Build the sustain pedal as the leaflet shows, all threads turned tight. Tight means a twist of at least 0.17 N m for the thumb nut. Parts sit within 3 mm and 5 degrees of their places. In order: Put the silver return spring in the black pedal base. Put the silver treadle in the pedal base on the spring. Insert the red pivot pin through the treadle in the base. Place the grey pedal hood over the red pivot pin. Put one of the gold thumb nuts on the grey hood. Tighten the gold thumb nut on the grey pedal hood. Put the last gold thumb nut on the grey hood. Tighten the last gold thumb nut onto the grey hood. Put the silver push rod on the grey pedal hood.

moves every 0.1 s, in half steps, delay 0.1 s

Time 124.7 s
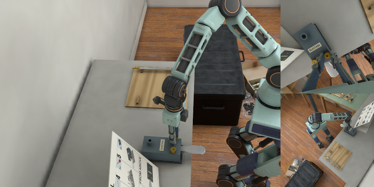C545 R517763447500600500568500573023e568652506

R501498498500612500500
R500498497499612502500
R500498497499610502500
R500498497497602500500
R500498497497564500500
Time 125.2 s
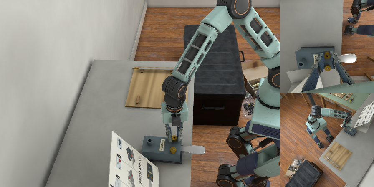C545 R517763447500600500599500484023e573646496

hold
hold
R500498497500500500500
hold
hold
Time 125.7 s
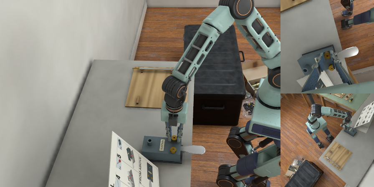C545 R517763447500600500598500479023e574645495

R500498497500452500510e491508521
R500498497502404501508
R498498499502388501500
R500502503501388498500
R499502502501390498500
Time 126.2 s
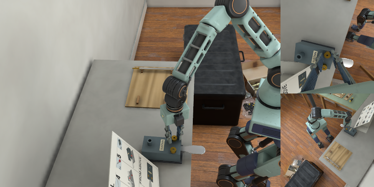C545 R517763446500600500579500562031e570649502

R500500500502390501500
R500500500502390501500e480530541
R500500500500390500500
R499500502501388498500
R502500501503390500500
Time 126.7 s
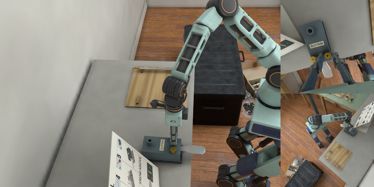C545 R517763446500600500485500599031e565657512

R500502500502392501500
R499502502502390501500
R500500500501390498500
R502500501501390498500e479542529
R500500503502390501500
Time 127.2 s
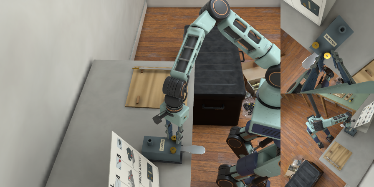C545 R517763446500600500407500537031e560667520

R500502500502388501500
R500500500503390500500
R500500500501390498500e483542517
R500500500501390498500
R500502500502388501500
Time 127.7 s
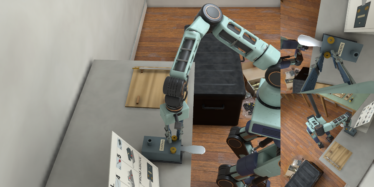C545 R517763446500600500415500447031e555678525

R500500500502390501500
R502500501503390500500e487538510
R498500499503392500500
R500502500501390498500
R500500500501388498500
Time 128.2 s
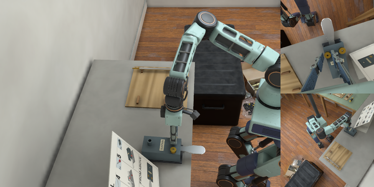C545 R517763446500600500503500400031e552687527

R500500500502404501486e491528505
R500500500500482500500
R502502501500564500500
R500500503500604500500e509470495
R500500503500612500500
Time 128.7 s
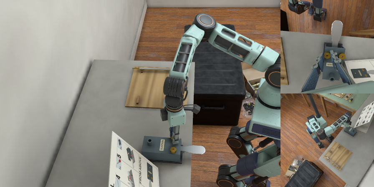C545 R517763446500600500500500400024e552687527

R500500503498614499500
R499500502498616499490e512468492
R499500502500616500500
R499500502500612500500
R499500502499612502500e514464488
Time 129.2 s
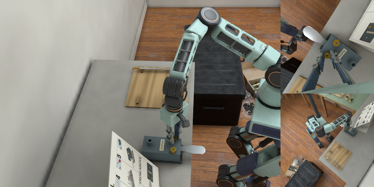C545 R517763446500600500408500461024e555677524

R499500502499612502500
R499500502500610500500
R500500500500612500500
R500500500499610502500e516462480
R500500500499612502500
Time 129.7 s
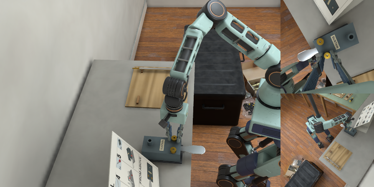C545 R517763446500600500414500551024e560667520

R500500500498612499500
R500500500498610499500
R500500500500610500500
R500500500500612500500
R498500499499612502500e519470469
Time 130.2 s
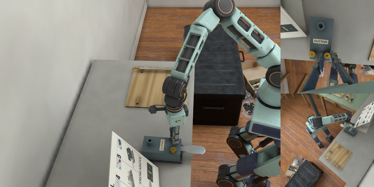C545 R517764446500600500503500600024e565657512

R498500499499610502500
R498500499498610499500
R498500499498610499500
R498500499499612502500
R498500499499610502500
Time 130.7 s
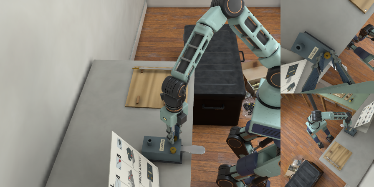C545 R517764446500600500592500539024e570650502

R498500499499608502500
R498500499500596500510
R498500499500518500507
R500500500502434501500
R502500504502394501500e482520539
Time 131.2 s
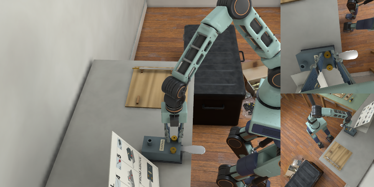C545 R517764446500600500597500524031e572647498

R502500501502388501500
R500500500503390500500
R500500500503390500500
R500500500501392498500
R500502503500390500500
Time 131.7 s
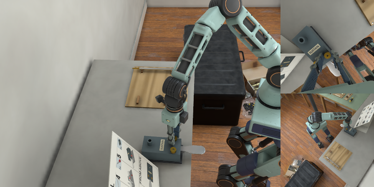C545 R517763446500600500528500596031e566654508

R499502502502390501500
R500500500502388501500e478538534
R501500498501392498500
R499500502501390498500
R500500500502388501500
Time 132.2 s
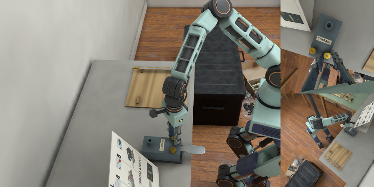C545 R517764446500600500438500579031e561664517

R500500500502390501500
R500500500503390500500e481542523
R500502500501390498500
R500502500501390498500
R500500500502390501500
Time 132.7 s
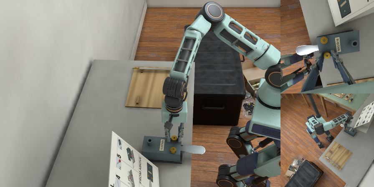C545 R517764446500600500403500475031e557674523

R500500500502390501500
R502500501501390498500e486538514
R500502500501388498500
R500502500502390501500
R500500500502392501500e488534508
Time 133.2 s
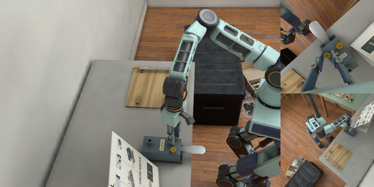C545 R517764446500600500462500407031e553683527

R500500500503390500500
R499500502503390500500
R500500500502396501500e492530504
R500500500500436500500
hold
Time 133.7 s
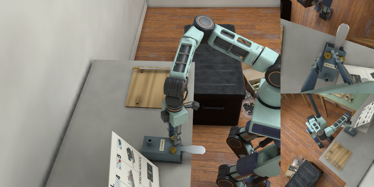C545 R516764446499600500551500414031e551691528

hold
hold
R500502500500546500486
R501500498500592500500
R501498498498610499500e508470493
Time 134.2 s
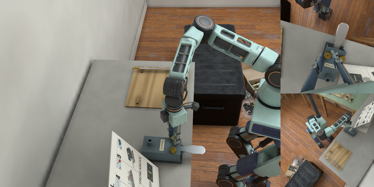C545 R517764446500600500519500402023e552688527

R500500503498612499500
R499500502499610502500e509470495
R499500502500612500493
R499500502498608499504
R499500502499610502500
